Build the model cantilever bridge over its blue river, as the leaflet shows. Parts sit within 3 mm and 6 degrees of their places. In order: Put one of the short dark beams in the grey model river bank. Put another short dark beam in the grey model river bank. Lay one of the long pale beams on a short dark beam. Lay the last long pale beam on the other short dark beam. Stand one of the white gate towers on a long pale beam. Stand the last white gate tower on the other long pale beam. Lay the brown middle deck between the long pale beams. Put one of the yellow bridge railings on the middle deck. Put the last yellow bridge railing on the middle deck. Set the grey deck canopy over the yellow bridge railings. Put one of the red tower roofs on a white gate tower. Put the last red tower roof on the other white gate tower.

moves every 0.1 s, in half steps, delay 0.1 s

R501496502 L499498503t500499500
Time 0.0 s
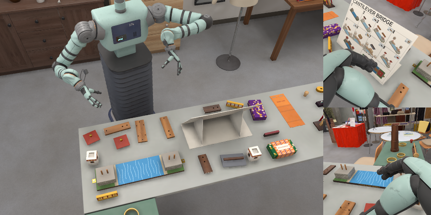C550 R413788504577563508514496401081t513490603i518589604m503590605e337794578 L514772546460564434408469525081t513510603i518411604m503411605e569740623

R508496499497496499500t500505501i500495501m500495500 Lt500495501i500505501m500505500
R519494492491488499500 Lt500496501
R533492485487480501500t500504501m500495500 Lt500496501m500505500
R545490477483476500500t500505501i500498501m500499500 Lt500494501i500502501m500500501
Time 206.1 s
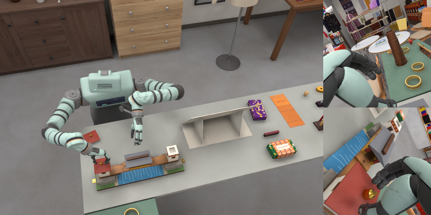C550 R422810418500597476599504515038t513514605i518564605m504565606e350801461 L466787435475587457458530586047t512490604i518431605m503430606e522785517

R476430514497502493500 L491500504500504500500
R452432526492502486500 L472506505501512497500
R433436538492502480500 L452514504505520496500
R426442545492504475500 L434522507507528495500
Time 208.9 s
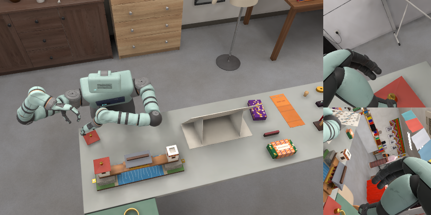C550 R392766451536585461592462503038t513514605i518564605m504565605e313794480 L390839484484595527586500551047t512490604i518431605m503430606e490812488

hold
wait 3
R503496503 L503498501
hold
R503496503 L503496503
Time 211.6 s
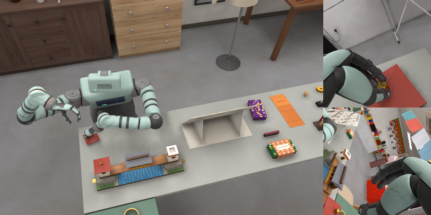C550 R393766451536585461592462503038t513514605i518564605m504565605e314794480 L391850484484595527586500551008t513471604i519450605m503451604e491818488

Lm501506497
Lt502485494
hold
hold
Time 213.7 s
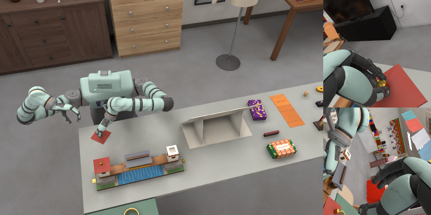C550 R393766451536585461592462503038t513514605i518564605m504565605e314794480 L417811461471596505536505593008t514470603i519449605m503450604e507792501

L551474473496466500500
L552476474496464500500
L552478474496464500500
L551478477496464500500
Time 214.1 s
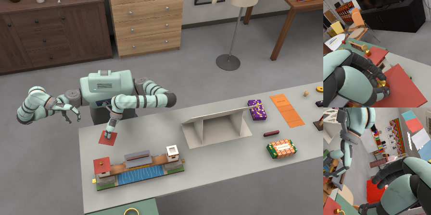C550 R393766451536585461592462503038t513514605i518564605m504565605e313794480 L430806454471596493506509599008t514470603i519449605m503450604e511787506

L552478479497464499500
L552480479497464499500
L553482481496464500500
L553484483496464500500
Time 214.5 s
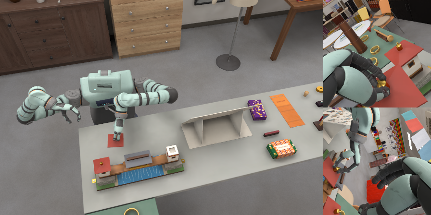C550 R393766451536585461592462503038t513514605i518564605m504565605e313794480 L442802448474595484478511597008t514470603i519449605m503450604e513783510

L552484483496464500500
L552486485496464500500
L553486487496464500500
L553486487496464502500
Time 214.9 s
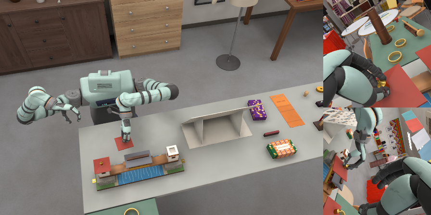C550 R393766451536585461592462503038t513514605i518564605m504565605e313794480 L454799444480595475453513587008t514470603i519449605m503450604e514779513

L553488487496464502500
L554488489496464500500
L553490492497464499500
L553490493497464499500
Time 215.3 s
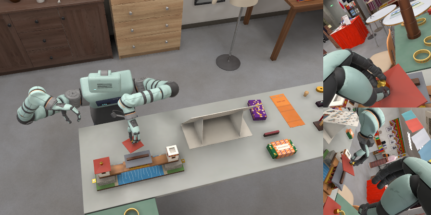C550 R393766451536585461592462503038t513514605i518564605m504565605e313794480 L464798441486594468433515573008t514470603i519449605m503450604e514777515

L553490493496464500500
L554492495496466500500
L553494498496466500500
L553494498496464500500
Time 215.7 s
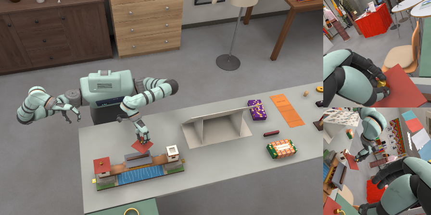C550 R393766451536585461592462503038t513514605i518564605m504565605e313794480 L478796439496593463414516549008t514470603i519449605m503450604e513774517

L554496500497464499500
L555498502497464499500
L555498502496464500500
L555498502496464500500
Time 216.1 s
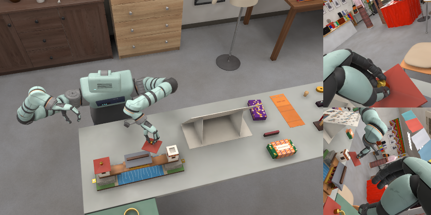C550 R393766451536585461592462503038t513514605i518564605m504565605e313794480 L490796438507592461404517523008t514470603i519449605m503450604e512772518

L555500503496464502500
L556504505496464502500
L557508507497464499500
L558512509497464499500
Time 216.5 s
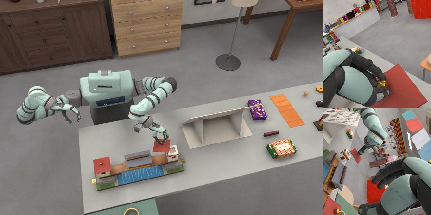C550 R393766451536585461592462503038t513514605i518564605m504565605e313794480 L503798439517591462401516496008t514470603i519449605m503450604e511772518

L556516510496466500500e491498493
L547528509497470499500e494504491
L536538509497476499500e503516486
L522534506e505516487
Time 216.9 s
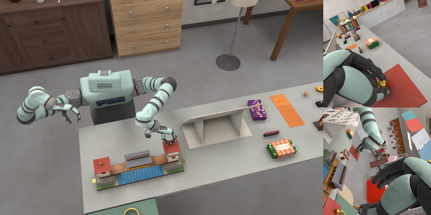C550 R393766451536585461592462503038t513514605i518564605m504565605e313794480 L514804440526590465405516473008t514470603i519449605m503450604e511772517

L506524504500496500500e501510491
L500510504
L499500503
hold
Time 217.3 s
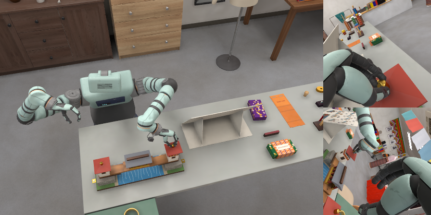C550 R393766451536585461592462503038t513514605i518564605m504565605e313794480 L515808440526590465406516471008t514470603i519449605m503450604e511773517

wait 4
L499496503
hold
L500498504
hold
hold
L501498502502500499500
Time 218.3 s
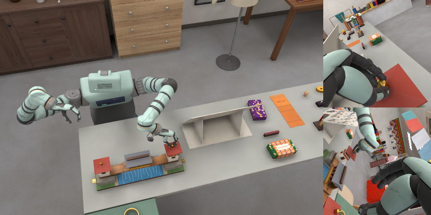C550 R393766451536585461592462503038t513514605i518564605m504565605e313794480 L514808440526590465406516471008t514470603i519449605m503450604e511773517

L498502501504498500500
L498506501506496500500
L501508502508498499500
L499506503508498499500
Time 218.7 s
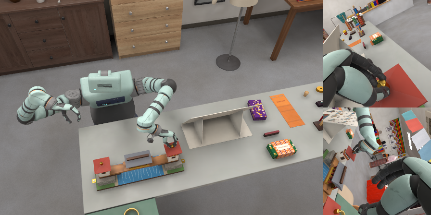C550 R393766451536585461592462503038t513514605i518564605m504565605e313794480 L514810440527591469406518471008t514470603i519449605m503450604e509773515

L495506504
L494504507
L496504506501500502500
L502502504506500509500
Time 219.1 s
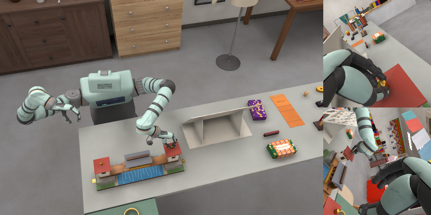C550 R393766451536585461592462503038t513514605i518564605m504565605e313794480 L513811441528592472406519470008t514470603i519449605m503450604e509773515

L506502500508500514500
L507504497508500514500
L507504497508500514500
L504502500
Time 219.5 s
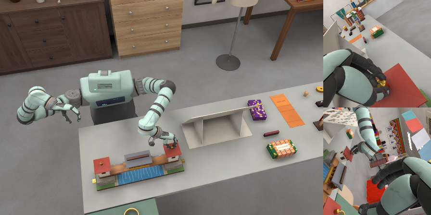C550 R393766451536585461592462503038t513514605i518564605m504565605e313794480 L514813440519596478405512471008t514470603i519448605m503451604e509775514

L502498504502500504500
L502498504
hold
Rt500499499i500502500m500501500 L501498502t501488496i499507498m500505498
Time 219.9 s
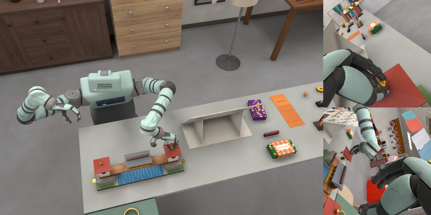C550 R393766451536585461592462503038t513514605i518564605m504565605e313794480 L514813440516597479405509471008t514470603i519448605m503451604e509775513

Rt500493499i500507500m500507500 Lt500495498i500503499m500502499
Rt500488499i500513500m500512500 L501496502t500501500i500499500m500499500
Rt500483500i500517500m500516500 Lt500501500i500499500
Rt500486500i500513500m500513500 Lt500502500i500498500m500498500
Lt500502500i500498500m500497500
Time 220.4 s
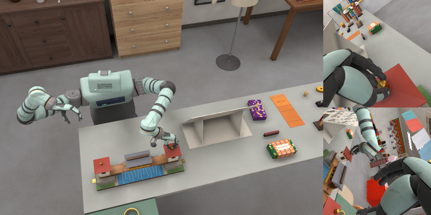C550 R393766451536585461592462503066t513501604i518579605m504578605e313794480 L514813440516597479405509471011t513471603i520447605m503449604e509775513

Lt500505500i500496500m500495500
Lt500511501i499490500m500489501
Lt500517501i499485500m500485501
L502484504t499520501i499482500m500481501
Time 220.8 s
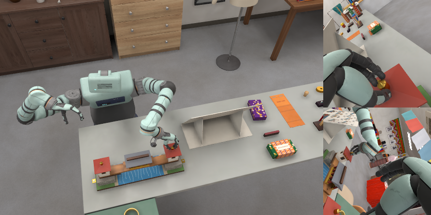C550 R393766451536585461592462503076t512495604i518583605m504583605e313794480 L514813440516597479405509471020t513476604i520442605m503444604e509775513

L500468504t499521500i499482500m500482501
L493454516501502502500t500518500i499486500m500483500
L486446529502504506500i499491500
L474460552505508511500
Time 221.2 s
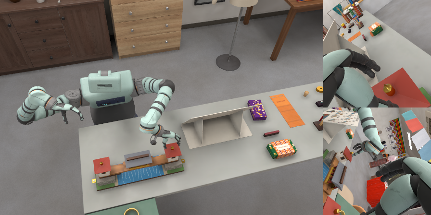C550 R393766451536585461592462503076t512495604i518583605m504583605e313794480 L514808441515597480404509472065t512499605i518421606m503422606e507772515

L458486571507512517500
L444504575510514520500
L435512568512514523500
L426518556512512525500
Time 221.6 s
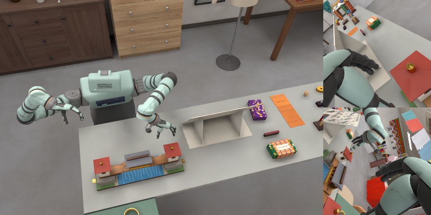C550 R393766451536585461592462503076t512495604i518583605m504583605e313794480 L502804456500599484402498482076t513505605i518417606m503417605e513767526

L421524549511512526500e517518493
L422530547509514527500e523530486
L424534546508514529500
L428538546507512532500
